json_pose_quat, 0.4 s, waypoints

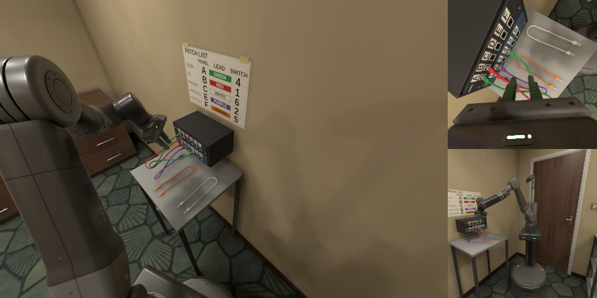R 320 -515 226, -26 -27 -93, -27 94 -20, 24. Base. Head -67 42. Camera -137 -79 718, 28 -69 -67, -92 -38 0
{"arm": {"position": [0.320, -0.515, 0.226], "rotation": [0.148, 0.118, -0.975, 0.120], "gripper": 0.024}, "base": [0.000, 0.000, 0.000], "head": [-1.177, 0.732]}

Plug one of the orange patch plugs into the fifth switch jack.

{"arm": {"position": [0.309, -0.492, 0.199], "rotation": [0.108, -0.109, -0.986, 0.060]}}
